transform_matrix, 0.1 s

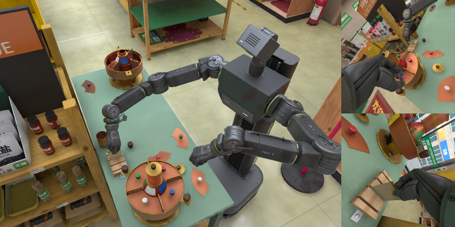R 685 -278 103, 30 -7 -95, 24 97 0, 0, tips 13 37 104, 20 46 105, 5 46 105, -8 33 49, -18 33 44. L 510 122 312, 0 0 -100, -69 72 0, 10, tips 12 -28 104, 20 -51 105, 6 -51 105, -9 -34 56, -19 -34 49. Base. Camera 950 452 1170, -44 -51 -74, -76 65 1
right matrix: -0.921 0.245 0.303 0.685 0.233 0.970 -0.074 -0.278 -0.311 0.003 -0.950 0.103; gripper: 0.000; thumb: 0.013 0.037 0.104; index: 0.020 0.046 0.105; middle: 0.005 0.046 0.105; ring: -0.008 0.033 0.049; little: -0.018 0.033 0.044
left matrix: -0.720 -0.694 0.002 0.510 -0.694 0.720 -0.002 0.122 0.000 -0.003 -1.000 0.312; gripper: 0.010; thumb: 0.012 -0.028 0.104; index: 0.020 -0.051 0.105; middle: 0.006 -0.051 0.105; ring: -0.009 -0.034 0.056; little: -0.019 -0.034 0.049
base: 0.000 0.000 0.000

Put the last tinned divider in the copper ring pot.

right matrix: -0.918 0.286 0.275 0.671 0.273 0.958 -0.088 -0.272 -0.288 -0.006 -0.958 0.141; thumb: 0.020 0.077 0.073; index: 0.015 0.023 0.092; middle: 0.004 0.026 0.091; ring: -0.008 0.034 0.048; little: -0.018 0.034 0.043
left thumb: 0.012 -0.027 0.104; middle: 0.005 -0.051 0.105; ring: -0.009 -0.034 0.055; little: -0.018 -0.034 0.049
